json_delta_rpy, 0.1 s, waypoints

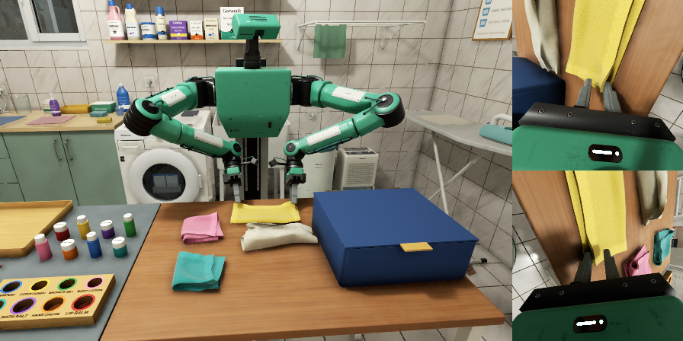R 427 -77 831, 66 12 -74, 75 -4 66, 22. L 444 136 831, 63 -11 -77, -78 -4 -63, 22. Base. Camera 1455 -66 1391, -92 5 -39, 6 100 0

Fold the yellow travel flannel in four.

{"right": {"position": {"x": -6.2, "y": -1.2, "z": 2.0}, "rotation": {"roll": -0.2, "pitch": 3.4, "yaw": 0.5}}, "left": {"position": {"x": -8.2, "y": -1.1, "z": 3.9}, "rotation": {"roll": 0.0, "pitch": 3.4, "yaw": -0.2}}, "base": {"forward": 0.1, "left": -0.2, "turn_left": 0.0}}
